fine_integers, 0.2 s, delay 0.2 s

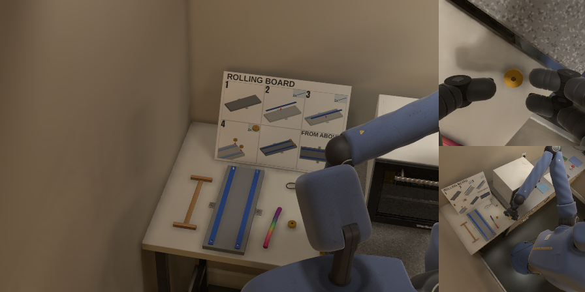R 537 -138 45, 1 0 -100, -98 -19 -1, 32, tips 0 -28 159, 15 27 160, -15 26 160. Base. Camera -790 327 1527, 77 -9 -63, -12 -99 0
53722,-13760,4490,-24219,19954,-120,3207,0,-2809,15906,1517,2654,15990,-1517,2642,16027,0,0,0

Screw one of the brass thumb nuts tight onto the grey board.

53442,-13306,2811,-24206,19997,-130,3074,0,-2608,15906,1517,2662,15981,-1517,2650,16018,0,2,-1
